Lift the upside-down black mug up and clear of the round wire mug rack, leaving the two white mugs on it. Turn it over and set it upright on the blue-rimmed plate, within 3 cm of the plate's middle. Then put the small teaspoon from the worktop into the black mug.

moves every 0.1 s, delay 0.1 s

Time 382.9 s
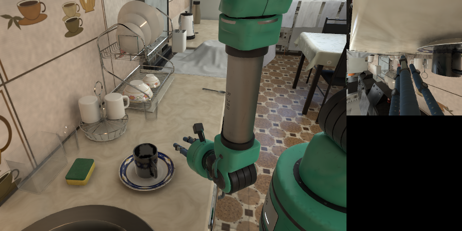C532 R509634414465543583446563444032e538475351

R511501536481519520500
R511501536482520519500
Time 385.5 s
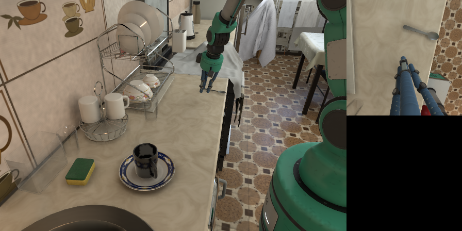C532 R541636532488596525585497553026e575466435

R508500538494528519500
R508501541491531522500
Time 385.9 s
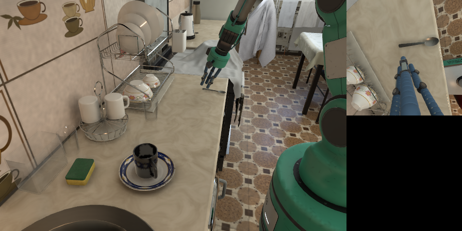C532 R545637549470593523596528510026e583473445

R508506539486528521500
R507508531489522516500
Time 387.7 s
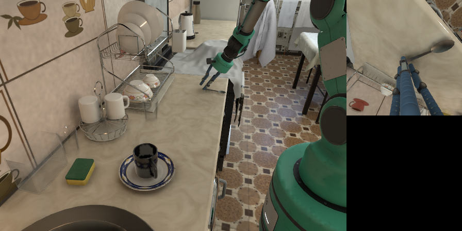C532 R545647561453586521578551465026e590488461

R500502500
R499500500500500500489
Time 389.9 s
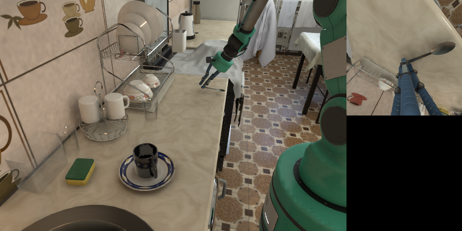C532 R541642554450584519578553467015e590484457

R475486452497491507500
R475486450497490508500
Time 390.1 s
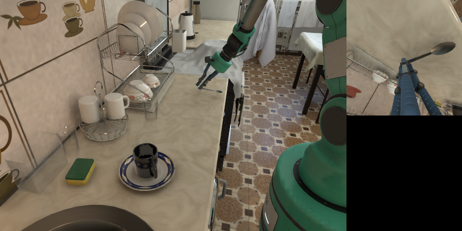C532 R535639544445583514577556471015e589481454

R474486449496490508500
R474486449496490508500
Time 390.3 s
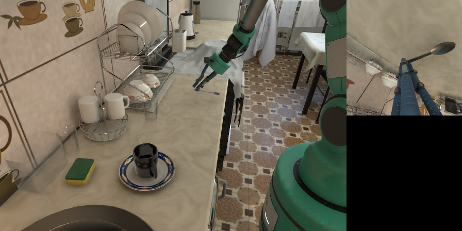C532 R530636534440580508576560475015e588478449

R475486449497490509500e496490488
R476485449497490509500e495491489
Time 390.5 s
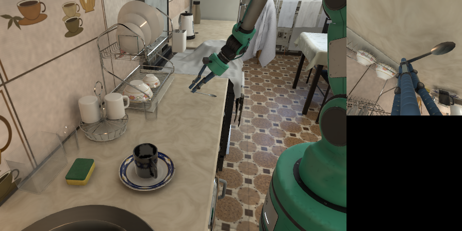C532 R524633523435576503574564479015e587475446

R475485450497490509500e495492488
R475485449497490509500e494494488
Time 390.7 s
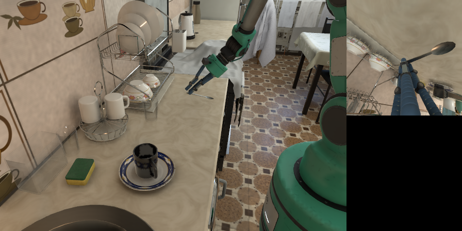C532 R519630512431572497572568483015e586473442

R476485448497490509500e494494488
R476485449497490509500e493495489
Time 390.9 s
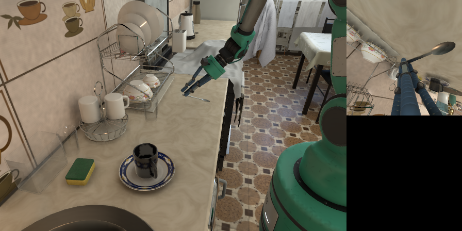C532 R514627501427568491568572487015e584471439

R477485449497491510500e493496489
R477484449497491510500e492496489
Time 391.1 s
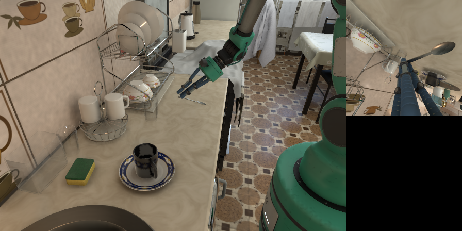C532 R508624490424563485564576490015e583469436

R477484448497491510500e491497491
R477485449497491510500
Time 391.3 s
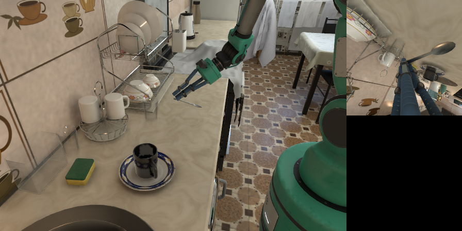C532 R503620479421557479560580493015e581468433

R477484449498491511500
R477484448498491511500
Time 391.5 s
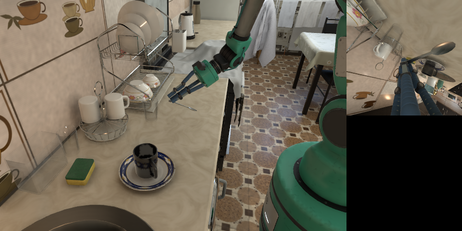C532 R498617468418551474554584495015e579467430

R477484449498491511500
R478485449498491511500
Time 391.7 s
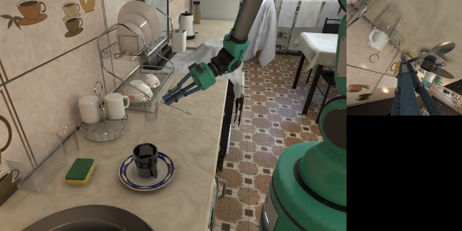C532 R493614457417545468548588498015e576466428

R479484448498492511500
R479484448498492512500
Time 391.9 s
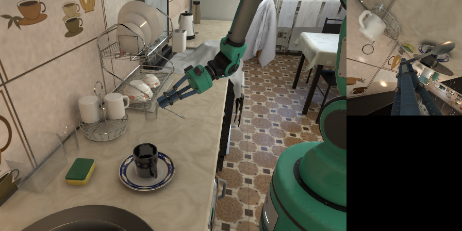C532 R488611446416538463541591500015e574466425

R479484448498492512500
R478485449497492512500
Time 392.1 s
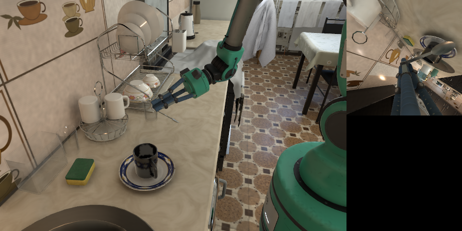C532 R484607435415531458534594501015e570466422

R479484448497493512500
R479485449498493512500e477506492
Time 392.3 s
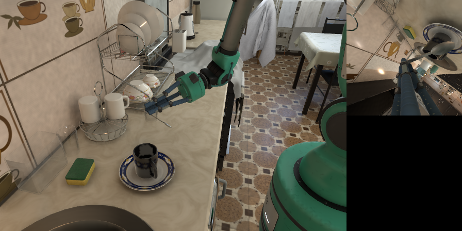C532 R479604423415523452526597501015e567467420

R479485449498493512500e475507491
R479485448498493513500e473509490
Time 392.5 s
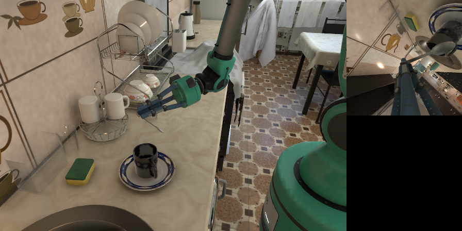C532 R474601412416516448518598502015e562468417

R481486450498494513500e472511488
R484488460498495510500e476509490
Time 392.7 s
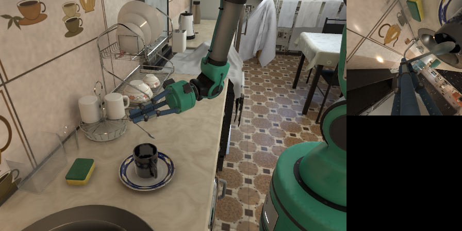C532 R469598401417508444509600501015e556469415

R489492471498496507500
R494495484499498505500
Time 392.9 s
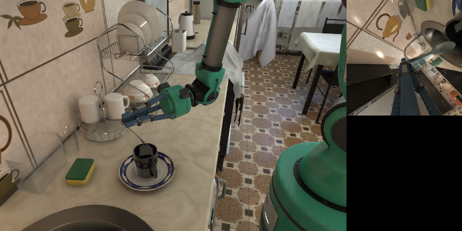C532 R466595393419502442502600500015e552471412

hold
hold
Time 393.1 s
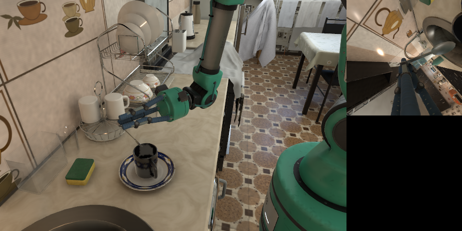C532 R465595391419499441499600500015e549472411

hold
hold
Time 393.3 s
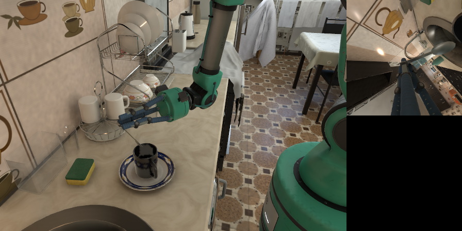C532 R465595391419499441499600500015e549472411

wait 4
R502508502
R505518503
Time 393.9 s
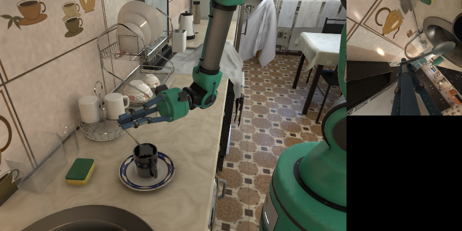C532 R465595391419499441499600500015e549472411

R507527505
R508532506
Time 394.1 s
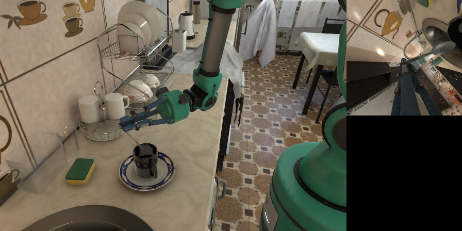C532 R466598392419499441499600500015e547475414

R508534507
R508533507
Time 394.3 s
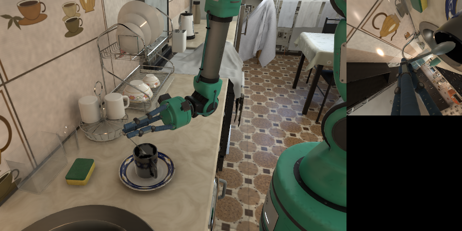C532 R468605393420499441499600499015e545481419

R506527504500500499500
R504520503
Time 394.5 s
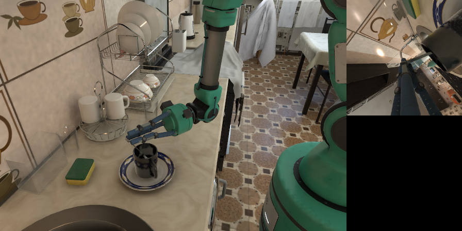C532 R470613394420498441499600499015e542487424

R503515502
R503511502500500500510
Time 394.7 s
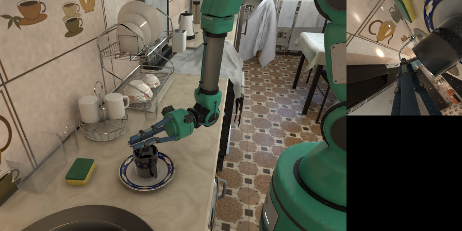C532 R471617395420499440499600499015e541491427

R502506501
hold
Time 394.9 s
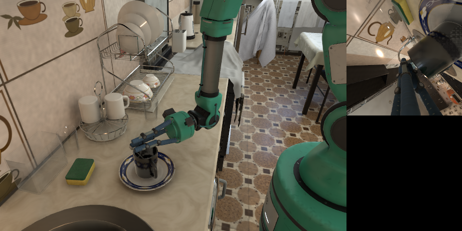C532 R471620396420499440499600499015e540494429

hold
hold
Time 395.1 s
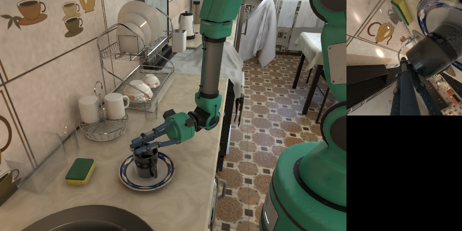C532 R471620396420498440499600499025e540494429

hold
hold
R507496506
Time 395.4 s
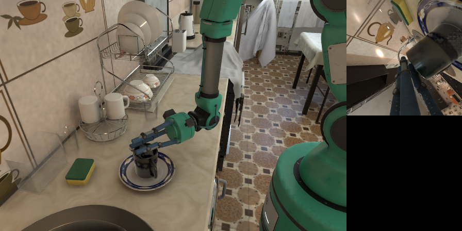C532 R471620396420499440499600499025e540494429

R515492511501500499510
R522486516503500496500
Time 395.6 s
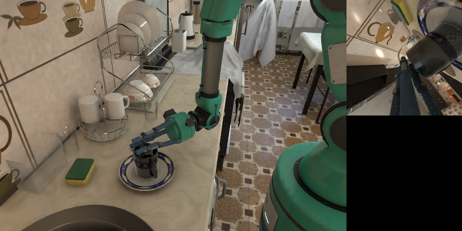C532 R472620396420499440499600499025e541494429

R525482519506500493524
R527478520508500490500
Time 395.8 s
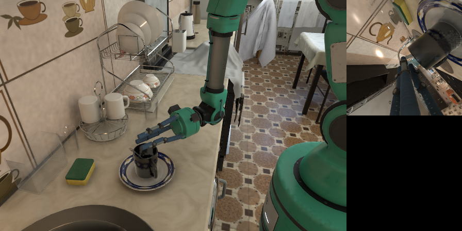C532 R477617400420502441502600501025e547489430

R527477519509499487537
R525476518510499486500
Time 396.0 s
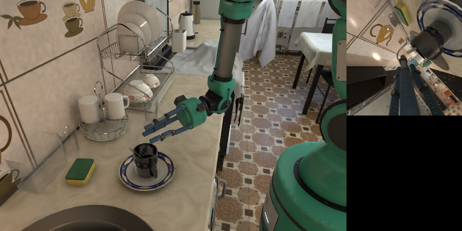C532 R483613404420511442508599506045e557480426

R524478518510499487507
R519482515508499490500
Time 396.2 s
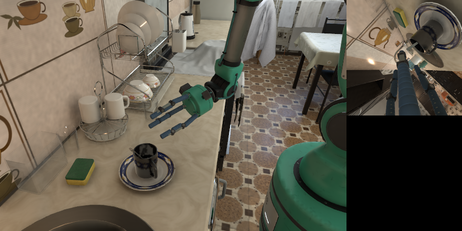C532 R489608408421523442519597513064e566469419

R513488511505499492500
R507494505
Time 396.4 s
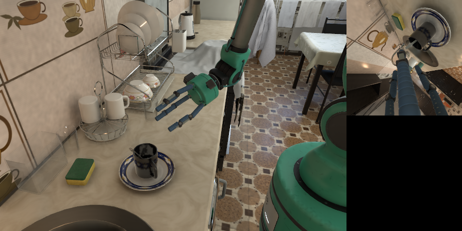C532 R493604412424532444526595519070e573461412

R502497501501500499500
R499500500501500500500
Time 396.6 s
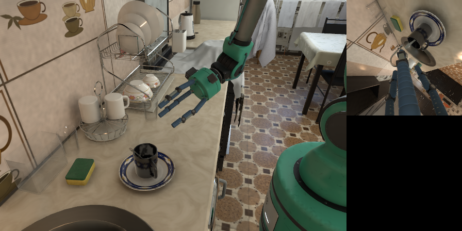C532 R495602413425536444529593521070e575458409

hold
hold
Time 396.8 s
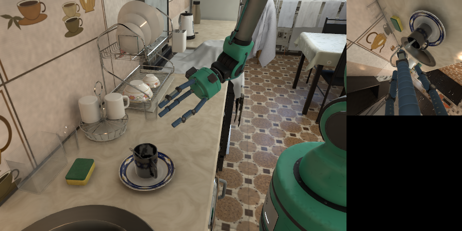C532 R495602413425536445529593522070e575458408

hold
hold
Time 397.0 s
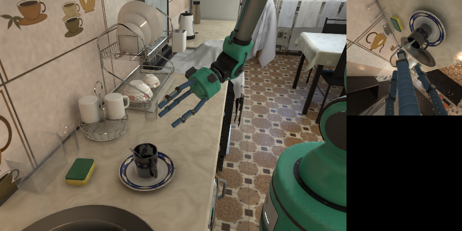C532 R495602413425537445529593522070e575458408

hold
hold
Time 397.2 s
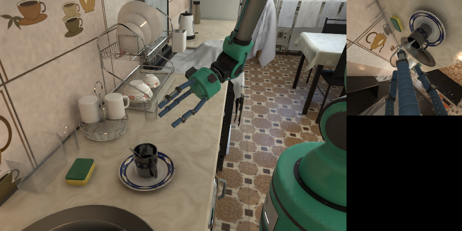C532 R495602413425537445529593522070e575458408

hold
hold
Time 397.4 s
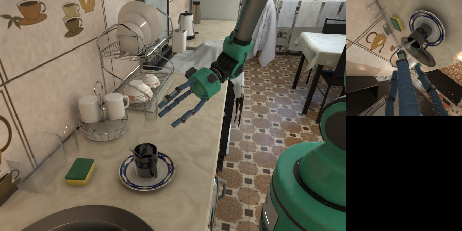C532 R495602413425537445529593522070e575458408

hold
hold
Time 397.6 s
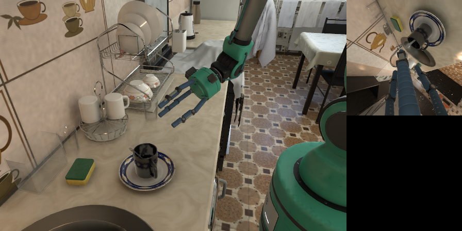C532 R495602413425537445529593522070e575458408

done
